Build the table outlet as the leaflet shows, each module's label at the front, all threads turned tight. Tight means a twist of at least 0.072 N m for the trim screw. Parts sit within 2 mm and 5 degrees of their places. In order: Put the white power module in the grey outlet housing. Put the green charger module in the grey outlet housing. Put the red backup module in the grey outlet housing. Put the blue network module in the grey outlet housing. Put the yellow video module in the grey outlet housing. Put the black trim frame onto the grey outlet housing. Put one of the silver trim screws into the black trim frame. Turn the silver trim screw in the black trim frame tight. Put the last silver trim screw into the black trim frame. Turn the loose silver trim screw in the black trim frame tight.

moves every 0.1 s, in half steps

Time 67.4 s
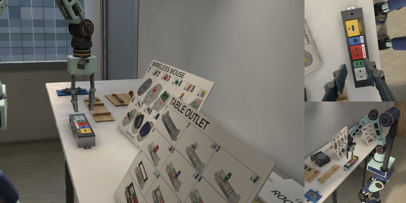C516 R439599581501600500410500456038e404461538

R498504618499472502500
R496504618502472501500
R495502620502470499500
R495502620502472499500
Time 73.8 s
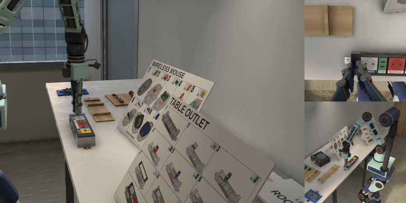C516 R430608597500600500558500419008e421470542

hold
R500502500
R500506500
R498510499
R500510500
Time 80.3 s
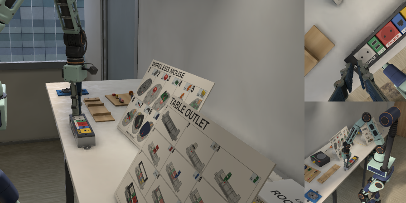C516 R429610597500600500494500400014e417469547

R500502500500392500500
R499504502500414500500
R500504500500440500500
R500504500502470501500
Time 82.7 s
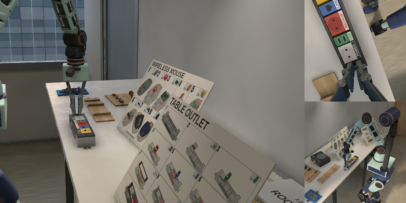C516 R429610597499600500401500489008e407466555

R502498501501612498500
R502498501501610498500
R502498501501612498500
R502498501501612498500
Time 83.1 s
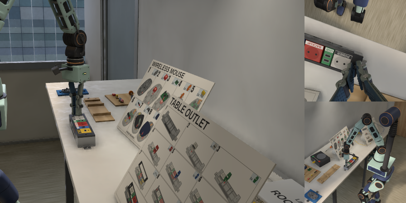C516 R429610597500600500425500567008e401466560

R502498501501612498500
R502498501501610498500
R502498499501612498500
R502498499502612499500
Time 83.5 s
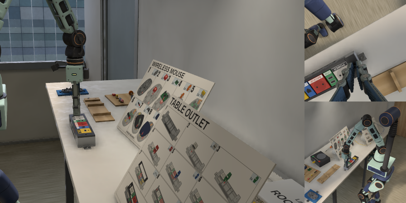C516 R429611597500600500500500600008e396466564

R502498499502612499500
R502498499501612498500
R502498501500612500500
R502498499500610500500
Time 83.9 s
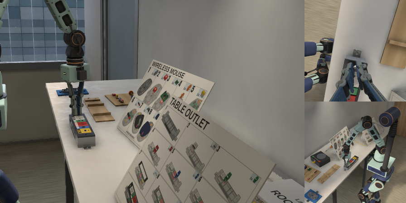C516 R429611597500600500568500574008e391467568

R502498499501610498500
R502498499501612498500
R502498501501608498500
R502498501501586498500
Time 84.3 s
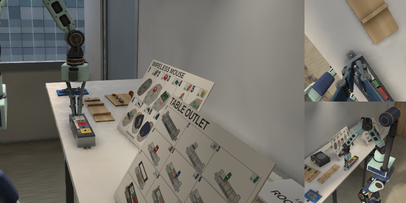C516 R428611597499600500599501490008e385468573

R502498501501560498500
R502498499501530498500
hold
R502498501500500500500
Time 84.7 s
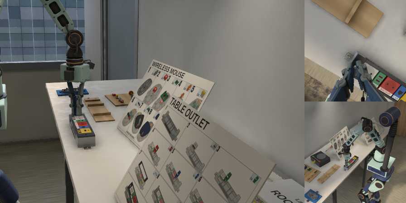C516 R428611597500600500593500462008e382469575

hold
hold
R502496501501492498510
R502496501500478500507
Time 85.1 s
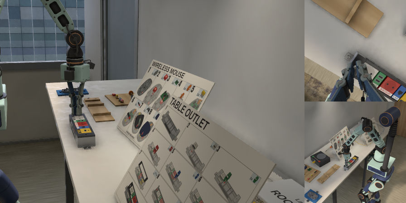C516 R429610597500600500593500463011e382469575

R499498498498442499500
R499502498498406499500
R499502498498390499500
R500500500499388502500
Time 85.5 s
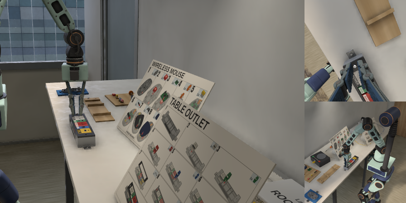C516 R429610597500600500599500512015e386467571

R500500500499388502500
R502500501500390500500
R500500500498388499500
R498500499498388499500
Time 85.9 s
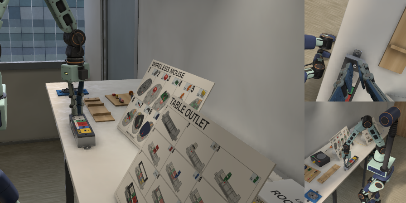C516 R429610597500600500548500588015e392466566

R500500500499388502500
R500500500499390502500
R500500500500390500500
R500500500500388500500
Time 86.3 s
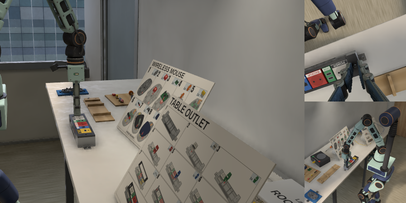C516 R429610597500600500466500594015e398466562

R500498500500388500500
R500500500498388499500
R500500500498388499500
R500500500499390502500e520502483
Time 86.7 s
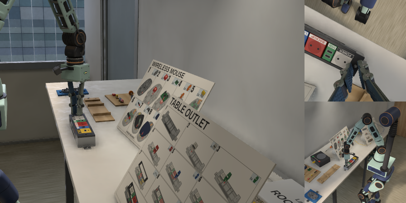C516 R429610597501600500407501537015e403466557

R500500500499390502500
R498500499500388500500
R500500500500390500500
R500502500500390500500
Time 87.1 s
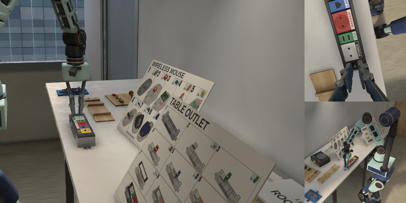C516 R429610597500600500410500456015e408466553

R500502500500388500500
R500500500500388500500
R500498500500388500500
R500500500500390500500
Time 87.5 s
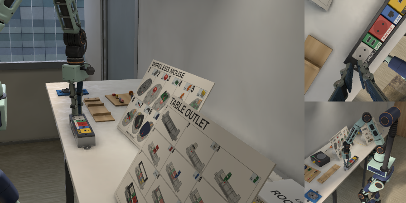C516 R429610597500600500473500404015e414468548

R500500500500390500500
R500502500499392502500
R500502500500412500500
R500502500500442500500
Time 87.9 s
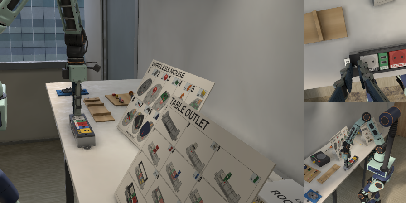C516 R430610597500600500547500412015e421471543

R498502499500470500500
hold
hold
R500500500
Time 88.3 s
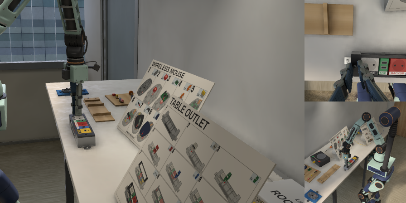C516 R430610597500600500559500419015e422471542

hold
R500500500500504500485
R500500500500510500500
R500500500500536500500
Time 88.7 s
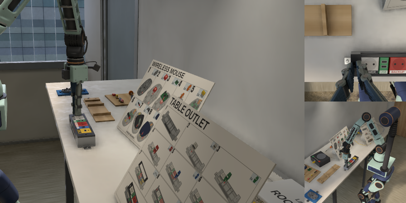C516 R430610597500600500553500415009e422471543

R500500500500576500500
R500500500500602500500
R500500500500612500500
R500500500500612500500
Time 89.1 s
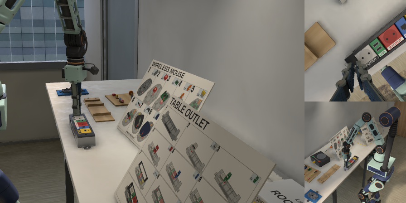C516 R429610597500600500491500400008e417469547

R500500500498612499500
R500500500498612499500
R500500500500612500500
R500500500501610498500
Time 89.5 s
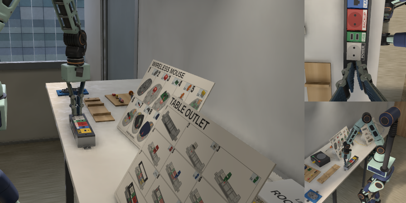C516 R429610597500600500414500449008e410467552

R502500501500612500500
R502500501500612500500
R502500501500612500500
R502500501501610498500
